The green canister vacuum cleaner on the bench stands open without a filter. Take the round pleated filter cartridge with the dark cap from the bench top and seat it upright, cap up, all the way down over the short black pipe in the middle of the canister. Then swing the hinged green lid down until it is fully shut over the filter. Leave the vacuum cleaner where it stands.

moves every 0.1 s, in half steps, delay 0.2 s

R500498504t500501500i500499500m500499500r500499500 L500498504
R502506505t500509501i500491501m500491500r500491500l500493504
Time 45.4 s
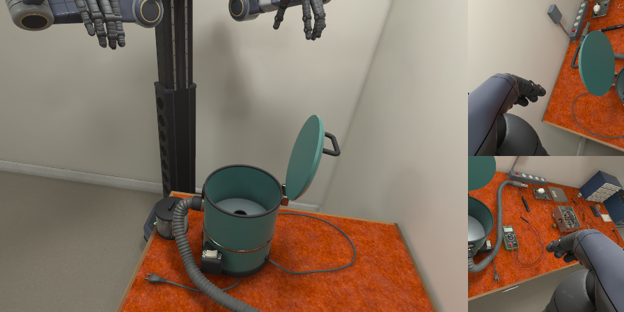C535 R436535406500600500561500421096t515488623i521606624m504606625r487607622l472604602e370534458 L537533450500600500439500579096t515512623i521394624m504394625r487393622l472396602e569512527

R505520507498498499500t500512501i500487501m500488500r500488500l500491505
R511546510496494498500t500515501i500486501m500488500r500488500l501491504
R519572511497492496500t500513500i500488500m500488500r500488500l501490504
R523590513497490496500t500512500i500489500m500488500r500488500l500492502e497570516
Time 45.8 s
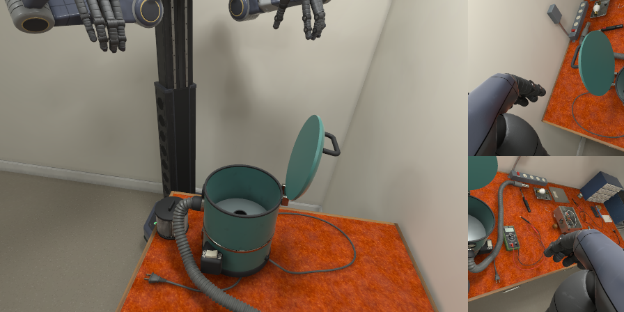C535 R437540407501600499563499422078t515500624i521592626m504595625r488595622l472596607e369538459 L537533450500600500439500579096t515512623i521394624m504394625r487393622l472396602e569512527

R524596514497488496500t500513500i500489500m500488500r500488500l500487502e499574521 L501500503
R523596516495488496500t500512500i500488500m500488500r500488500l500487500e500578529
R523596516495488496500t500510500i500488500m500488500r500488500l500489500
R523598516495490496500t500509500i500492500m500488500r500488500l500489500
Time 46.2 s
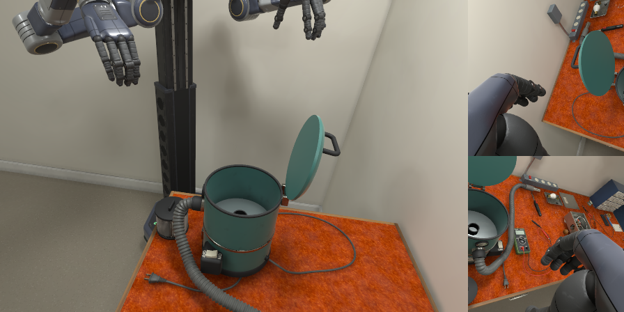C535 R443561409504600497569495428048t515516624i521578626m504580625r488580622l473580610e368555464 L537533450500600500439500579096t515512623i521394624m504394625r487393622l472396602e569512527

R523598516495490496500t500507500i500494500m500495500r500495500l500495500
R523596516497488496500t500503500m500496500r500496500l500496500e516570541
R524596514497488496500t500499500m500499500e517562544
R523598513495490497500t500505499i500496499m500497499e521564548
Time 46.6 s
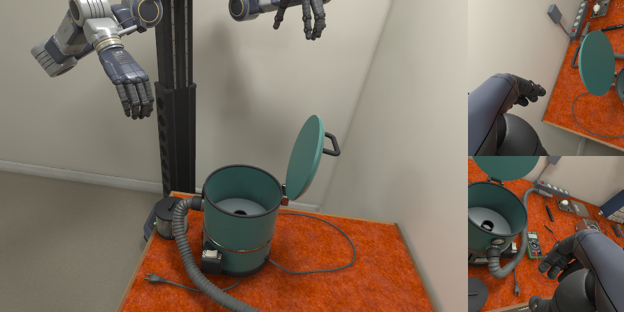C535 R448583412507600495575492434029t515525625i521568626m504570625r488570622l472571609e371572473 L537533450500600500439500579096t515512623i521394624m504394625r487393622l472396602e569512527

R523598516495490497500t500501500i500499500m500499500e525562550
R523596516495488496500t500505499i500498499m500499499e528556549
R523596513495488496500t500499500i500502500m500500501e528550547
R523596513497490496500e528544543
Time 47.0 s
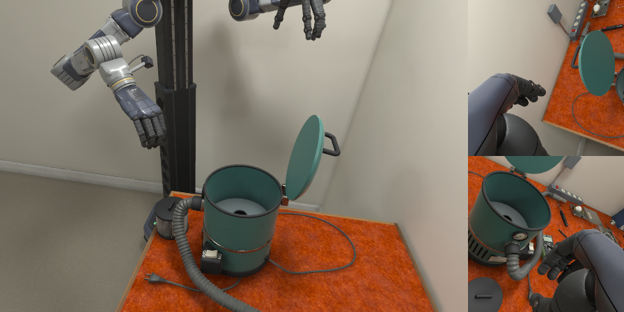C535 R453605414510599493580487441025t515527624i521566625m504567625r488568622l472570609e376585484 L537533450500600500439500579096t515512623i521394624m504394625r487393622l472396602e569512527

R521594512497490496500e528536538
R519592511497490496500e512518526
R514588511496492498500m500500499e486490506
R507570508496496498500e480482495
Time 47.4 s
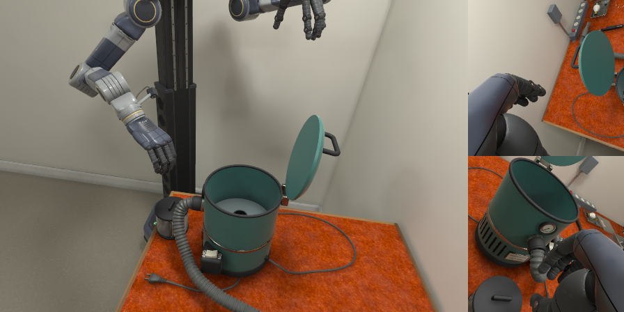C535 R458626416514599492584484448026t515526624i521568625m504567626r488568622l472570609e381593492 L537533450500600500439500579096t515512623i521394624m504394625r487393622l472396602e569512527

R502548505498498499500e491490496
R500528504
hold
hold
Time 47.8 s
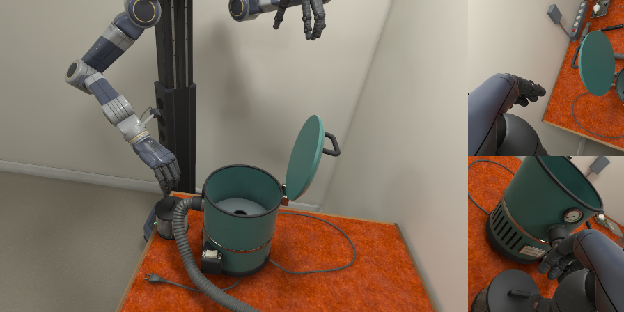C535 R459637417514599491585483450026t515526624i521568625m504567625r488568622l472570609e378590492 L537533450500600500439500579096t515512623i521394624m504394625r487393622l472396602e569512527

hold
R501498503
R501498503
R502496505
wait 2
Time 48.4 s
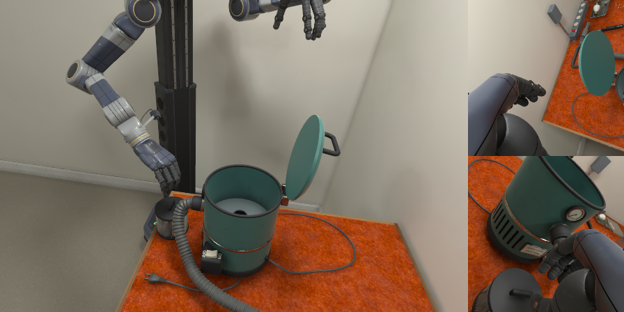C535 R459638417515599491585483450026t515526624i521568625m504567625r488568622l472570609e379591492 L537533450500600500439500579096t515512623i521394624m504394625r487393622l472396602e569512527

R501502503500498500500e495494491
R504514497e492486480
R505528494500498500500e493486472
R508544488e504498473
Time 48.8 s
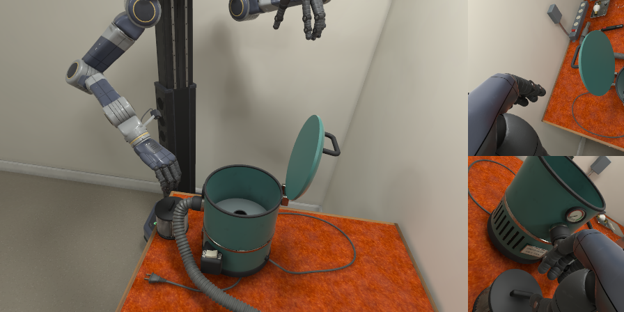C535 R460638417515599491585483450026t515526624i521568625m504567625r488568622l472570609e378589490 L537533450500600500439500579096t515512623i521394624m504394625r487393622l472396602e569512527

R510554485498498499500
R509550491
R503540499500498500500
R501530503
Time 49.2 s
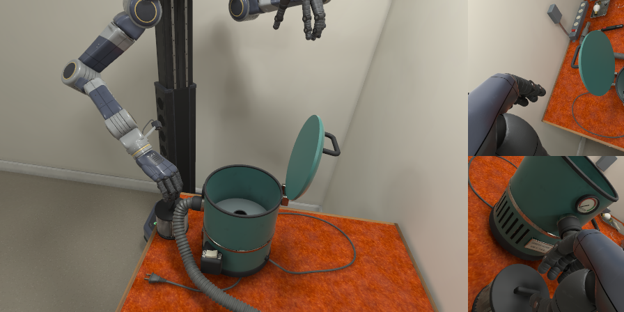C535 R461649414515599491586483452026t515526624i521568625m504567625r488568622l472570609e380590486 L537533450500600500439500579096t515512623i521394624m504394625r487393622l472396602e569512527

R500522504
R500512504
hold
hold
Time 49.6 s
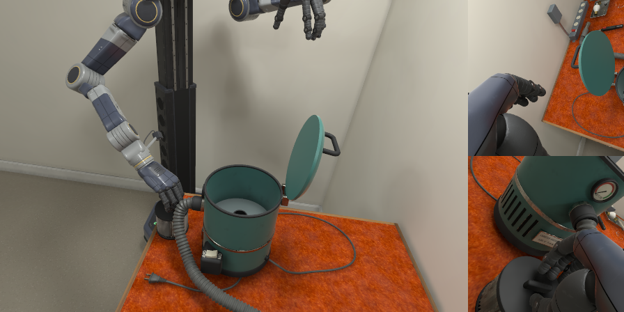C535 R462655414515599492586483452026t515526624i521568625m504567625r488568622l472570609e382592486 L537533450500600500439500579096t515512623i521394624m504394625r487393622l472396602e569512527

hold
Rt500503500i500496500m500496500r500495500l500495500
hold
Rt500503500i500496500m500496500r500494500l500494500
Rt500503500i500496500m500496500r500494500l500494500
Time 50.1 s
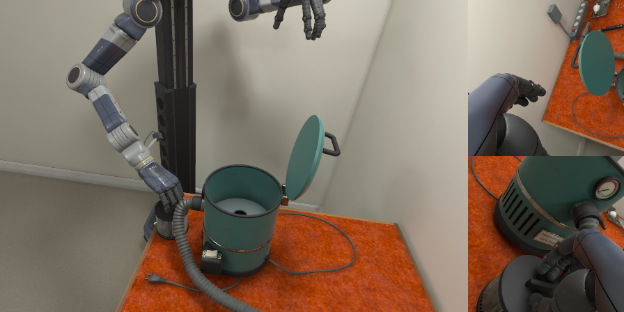C535 R462655414515599492586483452021t515528624i521565625m504565625r488564622l472567609e382592486 L537533450500600500439500579096t515512623i521394624m504394625r487393622l472396602e569512527

Ri500496500m500496500r500495500l500494500
Rt500503500i500496500m500496500r500494500l500494500
Rt500503500i500495500m500501500r500494500l500494500
Rt500503500i500495500r500494500l500494500
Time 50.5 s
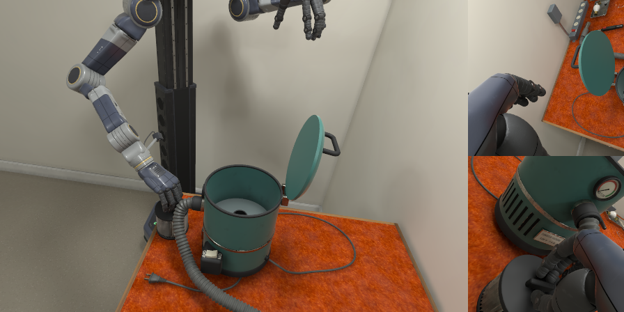C535 R462655414515599492586483452014t515531624i521560625m504561625r488558622l472559609e382592486 L537533450500600500439500579096t515512623i521394624m504394625r487393622l472396602e569512527

Rt500503500i500495500r500495500
Rt500503500i500495500
Rt500504500i500495500
Rt499500500i500499499r500502499l501501500
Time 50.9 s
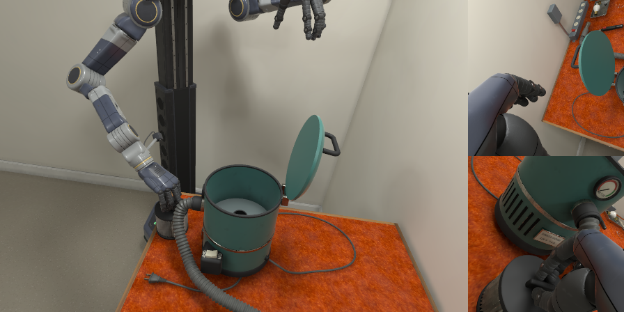C535 R462655414515599492586483452009t515535624i521555626m504563625r487551622l472554609e382592486 L537533450500600500439500579096t515512623i521394624m504394625r487393622l472396602e569512527

Rt500507498i499495498m500498499
Rt501515494i499491496m500496498
Rt502520492i499488495m500494498
hold
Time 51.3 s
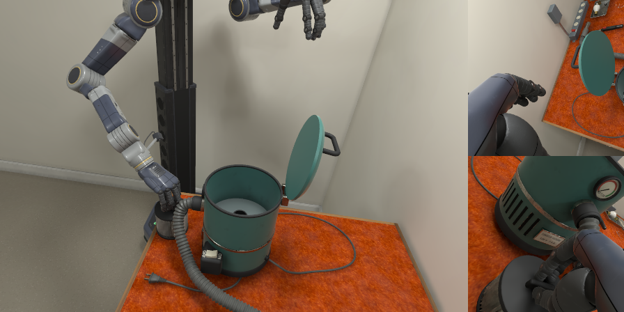C535 R462655414515599492586483452006t515537624i521554626m504561624r487553621l473554610e382592486 L537533450500600500439500579096t515512623i521394624m504394625r487393622l472396602e569512527

R500492504i499487495r500499500
R496480509r500498500
R491460514t503517494e476476499
R488438516t503518493i499486494m500495498l500499500e456452485
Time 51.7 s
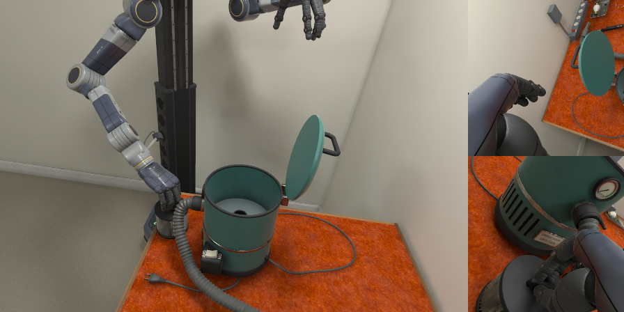C535 R461654415515599492586483452004t515538623i521554626m504560624r487553621l473554610e381591487 L537533450500600501439500579096t515512623i521394624m504394625r487393622l472396602e569512527

R491418514e448432470
R496404509500498500500e457436470
R499396506501496498500e469448476
R501394503501496498500e477454478
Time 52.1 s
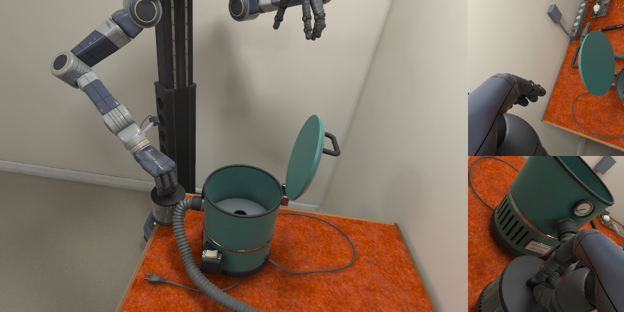C535 R459640417515599491586483452004t515538623i520554626m504559624r487551621l473554610e373582484 L537533450500600500439500579096t515512623i521394624m504394625r487393622l472396602e569512527

R501392503500494500500
R501392503
R501394503500496500500
R501394503500496500500
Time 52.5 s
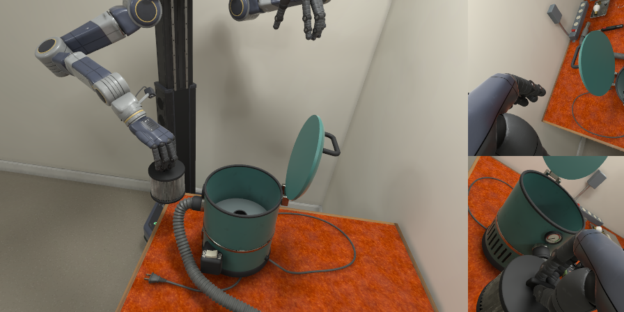C535 R459614417516598492588483455004t515538623i520554626m504559624r487551621l473554610e366569479 L537533450500600500439500579096t515512623i521394624m504394625r487393622l472396602e569512527

R506394501500494500500
R517396497500494500500
R538410490500494500500
R564430478500494500500
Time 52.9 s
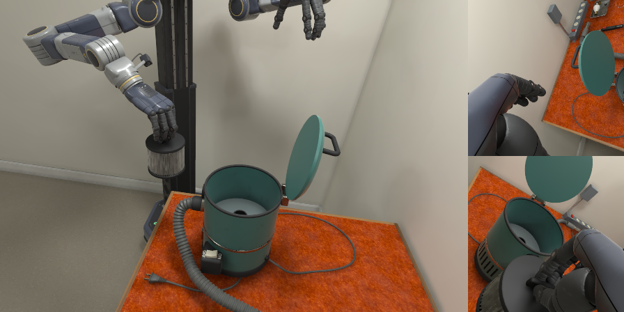C535 R460594416516598493589483459004t515538623i520554626m504559624r487551621l473554609e365562474 L537533450500600500439500579096t515512623i521394624m504394625r487393622l472396602e569512527

R584454469500494500500
R593478465e567470412
R595492464498496499500e570478423
R597496465499496497500e578488431
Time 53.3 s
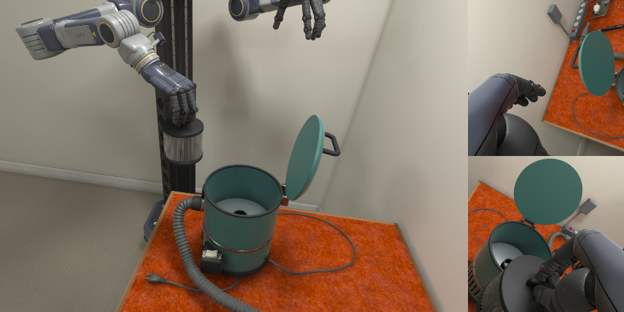C535 R475581411516599494591483462004t515538623i520554626m504559624r487551621l473554609e373553458 L537533450500600500439500579096t515512623i521394624m504394625r487393622l472396602e569512527

R597498465498496499500e587488435
R597500465498496499500e590490443
R589514467498496499500e585502457
R578538471498496499500e579516469
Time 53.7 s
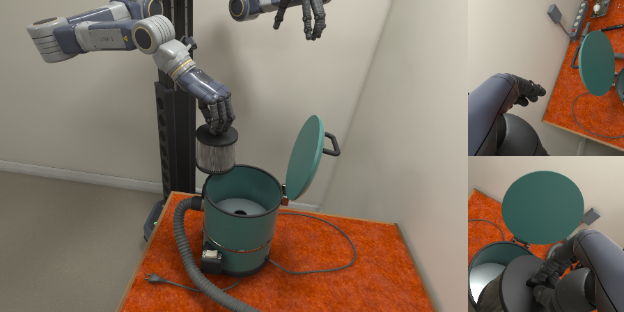C535 R499581401516599495592483466004t515538623i520554626m504559624r487551621l473554609e395548439 L537533450500600500439500579096t515512623i521394624m504394625r487393622l472396602e569512527

R560564478498496499500e559528484
R532582489e537542498
R509590495498498499500e519550507
R500592500e509552513
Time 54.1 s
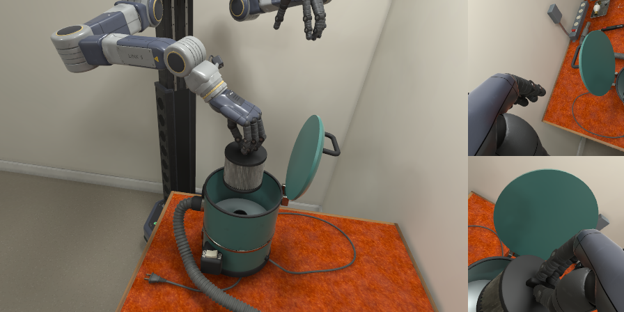C535 R512591396516599495593483469004t515538623i520554626m504559624r487551621l473554609e406551435 L538533450500600500439500579096t515512623i521394624m504394625r487393622l472396602e569511527

R496580503e507544512
R498556504e506530510
R498530504
R500510504
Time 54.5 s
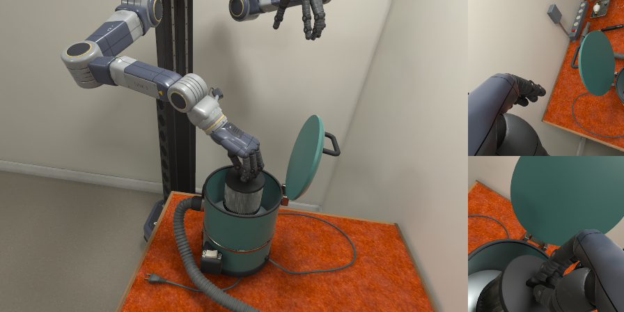C535 R513611396517598495594482469004t515538623i520554626m504559624r487551621l473554609e409562438 L537533450500600500439500579096t515512623i521394624m504394625r487393622l472396602e569511527

hold
hold
hold
hold
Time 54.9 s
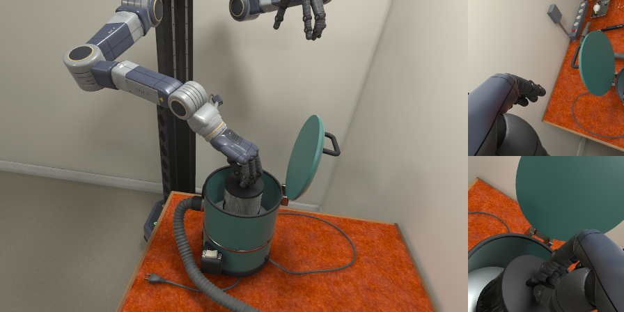C535 R513612396517598495593482469004t515538623i520554626m504559624r487551621l473554609e409563438 L537533450500600500439500579096t515512623i521394624m504394625r487393622l472396602e569511527

hold
R498496504
Rt503517494i500485494m501496499
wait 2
R501506503
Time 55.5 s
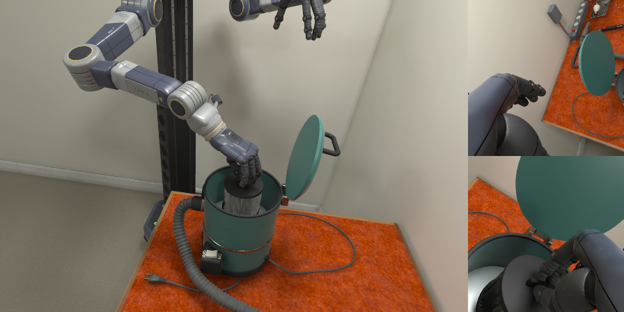C535 R512612396517598495593482469004t516538623i522554626m504559625r487551621l473554609e408563438 L537533450500600500439500579096t515512623i521394624m504394625r487393622l472396602e569511527

R502516501
R500522500
R500522500
R501520503
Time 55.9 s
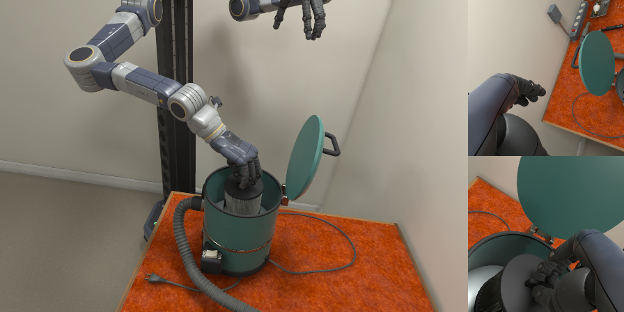C535 R513615396517598495594482469004t516537624i523553626m505559625r487551621l473554609e409565439 L537533450500600500439500579096t515512623i521394624m504394625r487393622l472396602e569511527

R500520504
R498524504
R496534503
R494542499
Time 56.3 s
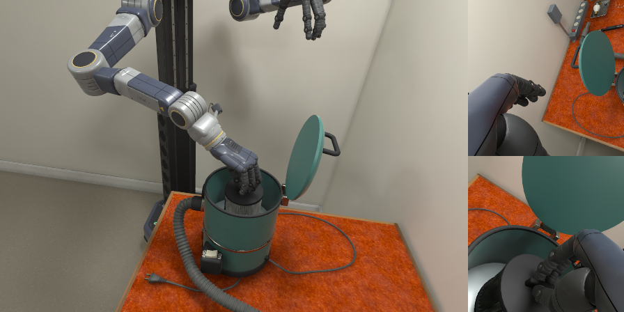C535 R513618395518598495593482469004t516538624i523553626m505559625r487551621l473554609e410567440 L537533450500600500439500579096t515512623i521394624m504394625r487393622l472396602e569511527

R493548497t501517493i496486495e507514503
R490546493500500504500e505510503
hold
Rt502516493m500496498
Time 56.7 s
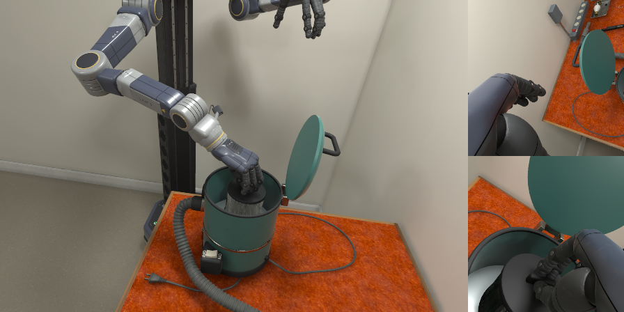C535 R513624396516599494594483470003t516541622i522557627m504562626r487551621l473554609e411570441 L538533451500600500439500579096t515512623i521394624m504394625r487393622l472396602e569512527

hold
R498496508t502513495i500489496m500497499 L501496516
R501496507t501504499i500496499m500499500 L511498523
R501496503t500499500i500501500m500501500r500501500l500501500 L522500533
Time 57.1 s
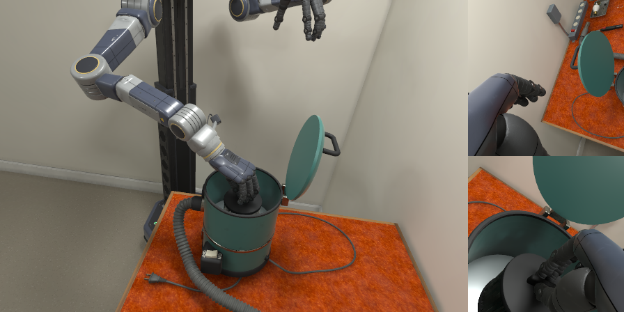C535 R512625395517598495594482469003t516540623i521557627m504561625r487551621l473554609e411570441 L537533450500600500439500579096t515512623i521394624m504394625r487393622l472396602e569512527

R502494501t500498500i499502500m500502500r500503500l500503500 L535500552
R501492503t500497500i499503500m500503500r500504500l500504500 L547500574e542512565
R500492504t500496500i499504500m500504500r500505500l500505500 L552498585e544512579
R500488504t500490501i500511499m500507500r500510500l500510500 L553498588e540524575
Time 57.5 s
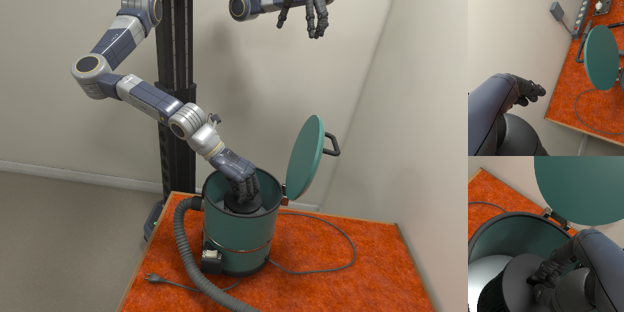C535 R513625395517598495594482469008t516538623i521559627m504562626r487553621l473555609e411570441 L543533458500600500439500579096t515512623i521394624m504394625r487393622l472396602e575514537

R500474504499500502500i500508499m500504500 L552498585e534536567
R500456504496500503500i501505499m500501500r500510500l501507500 L551500578
R501432503493500505500l500506500 L539500561
R507408503491500509500t500498500e504436473 L523500540
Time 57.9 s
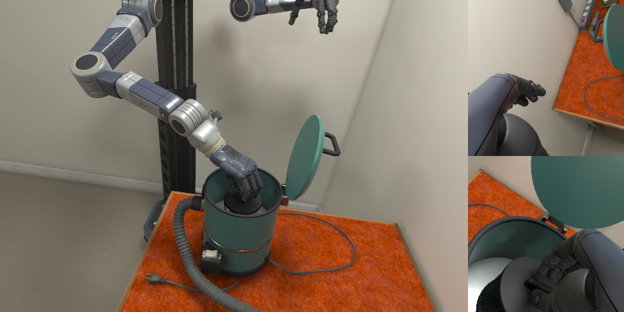C535 R513622396517598494594482470023t516530624i521567626m504568626r487562621l473564610e410568440 L553533475500600500439500579096t515512623i521394624m504394625r487393622l472396602e582518550

R516398503489498513500i500499499e517422468 L510500520
R524398505487498514500e529424472
R529396505487500514500e538426476
R530396506485500513500e545424480
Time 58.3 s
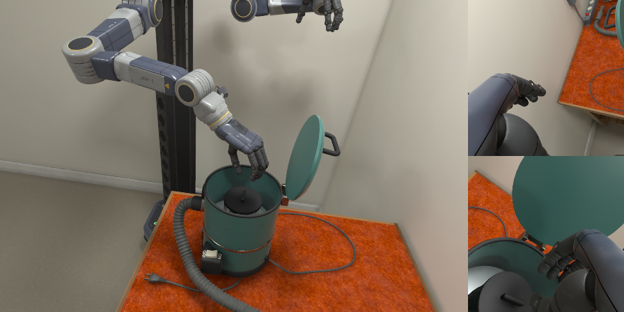C535 R514604396510599488595487471026t515527624i521568626m504567626r487568621l473570610e411556435 L559533484500600500439500579096t515512623i521394624m504394625r487393622l472396602e585522559

R532398507485498513500e545424486
R532398507484498515500 L498498504
R532398507486500515500
R539402507487500514500
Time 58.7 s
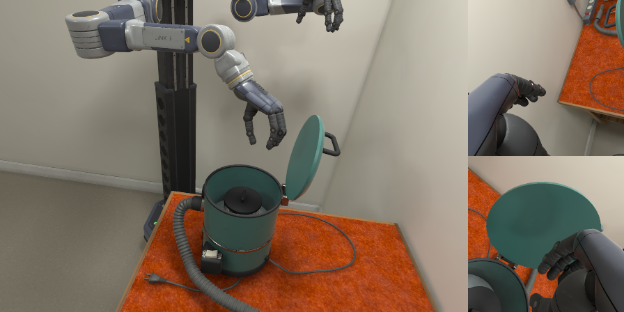C535 R522579396499597475596494473026t515526624i521567625m504567626r487568621l473570610e422535431 L559533484500600501439500579096t515512623i521394624m504394625r487393622l472396602e585522559

R556418514485498513500e581440508
R575436519484498515500e596444517
R592462525487500514500e612466525
R601484529489500510500e619484533
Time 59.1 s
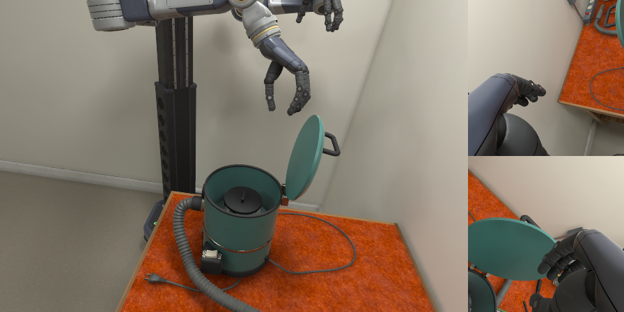C535 R532560397489593465597501474026t515526624i521567625m504567626r487568621l473570610e439522432 L559533484500600501439500579096t515512623i521394624m504394625r487393622l472396602e584522558

R603498530489500508500e621494543
R598502527489500508500e621502554
R588516520489498508500e611512560
R573532509490498506500
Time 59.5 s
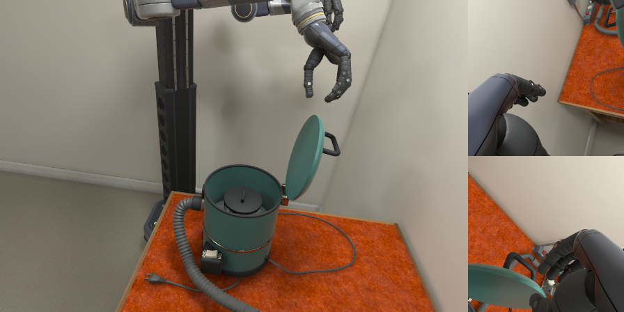C535 R554556403482589458596507474026t515526624i521567625m504567626r487568621l473570610e465519442 L560533484500600501439500579096t515512623i521394624m504394625r487393622l472396602e584522558

R537550489494500504500
R499562470495500502500
R479566461
R474564463
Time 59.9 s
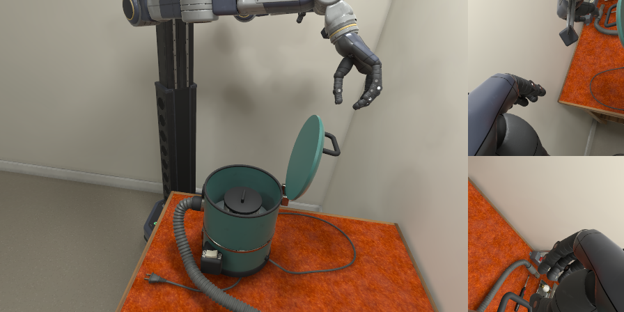C535 R567562404477586454596511474026t515526624i521567625m504567626r487568621l473570610e477523450 L560533484500600500439500579096t515512623i521394624m504394625r487393622l472396602e584522558

R476554471
R480544477
R485532486
R488524492
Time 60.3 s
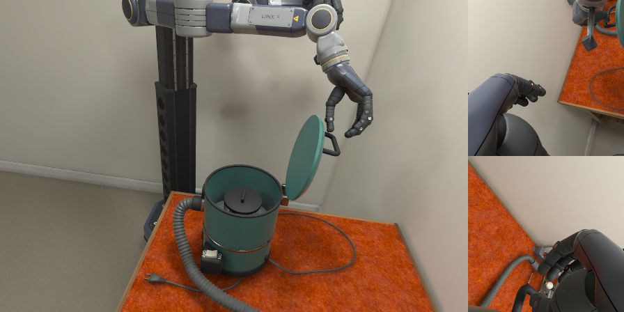C535 R563577395477585452596511474026t515526624i521567625m504567626r487568621l473570610e473531446 L559533484500600501439500579096t515512623i521394624m504394625r487393622l472396602e584522558

R493510497
R494504499
hold
Rt501500501
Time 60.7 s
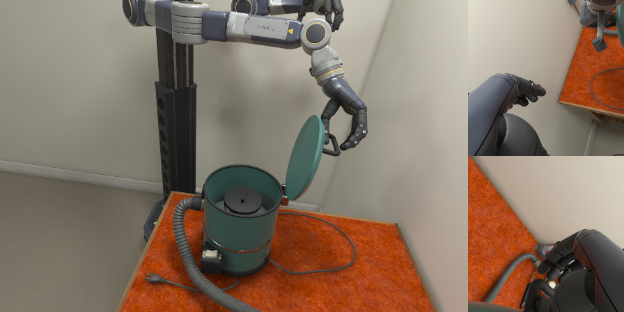C535 R562581393478585452596511474025t515526624i521567625m504567626r487568621l473570610e472533445 L560533484500600500439500579096t515512623i521394624m504394625r487393622l472396602e584522559

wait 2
L496498503
L495498502
L495498502
hold
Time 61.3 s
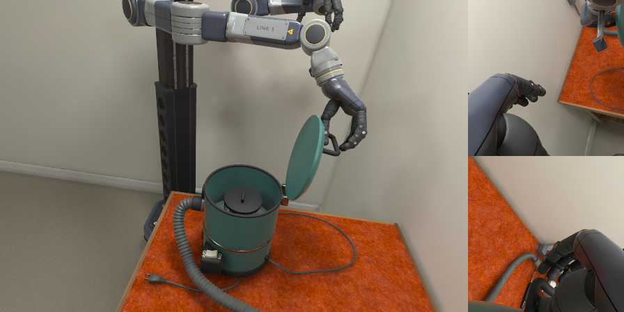C535 R561581393477585453596511474026t514526625i521567625m504567626r487568621l473570610e472533445 L559533484500600500439500579096t515512623i521394624m504394625r487393622l472396602e584522558

hold
Rt501506500i500497501m500495500r500497500l500496500
Rt501507500m500494500r500496500l500495500
Ri500495500m500494500l500495500
Rt501507499i500493499m500494499r500496500l500494500
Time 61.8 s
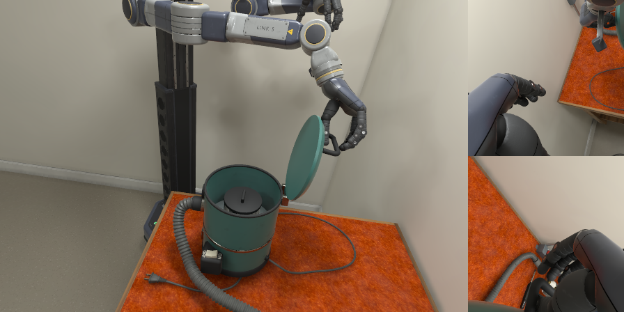C535 R561581393477585453596511474022t514529625i521566626m504565626r487566621l473568610e472533445 L559533484500600500439500579096t515512623i521394624m504394625r487393622l472396602e584522558

Rt501506500i500493500m500494500r500496500l500494500
Rt501506500i500495500m500495500r500496500l500494500
Rt501500500i500495500m500495500r500496500l500494500
Ri500494499m500499499r500496500l500494500
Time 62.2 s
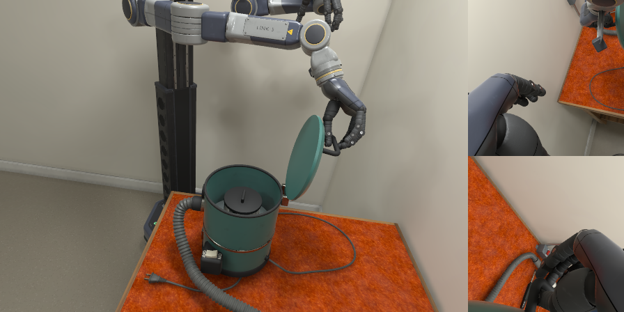C535 R561581393478585452596511474008t514534625i521558626m504557626r487561621l472561610e472533445 L559533484500600500439500579096t515512623i521394624m504394625r487393622l472396602e584522558

Ri500494500r500496500l500495500
Rt501509498i500499499m500498499r500491500l500495500
Rt502515496i499497498m500496499 L496498503
Rt502514496
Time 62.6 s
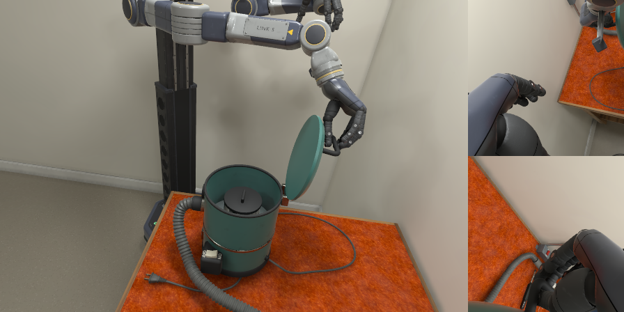C535 R562581393478585453596511474006t514533625i521552626m504556625r487556621l472554610e472533445 L559533484500600501439500579096t515512623i521394624m504394625r487393622l472396602e584522558

R495496502501500498500t502514496m500495498r501497499
R486492502501500494500t502515495i500498499r501495498e480494486
R469484505499502488500t502517494m500494497e446486469
R446476507496502480500t502518494i500496499m500493497
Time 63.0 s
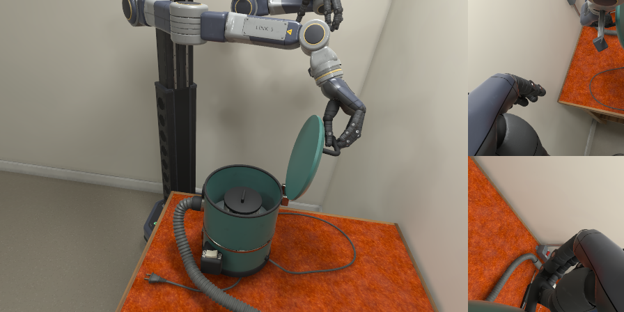C535 R561581393479585453596510474002t514536625i520550624m504556626r487554623l472551610e472533444 L559533484500600500439500579096t515512623i521394624m504394625r487393622l472396602e584522558

R424474510496502476500i500496498r501494497
R411478510498502472500
R408486511497502470500
R411498510498502468500e375520482
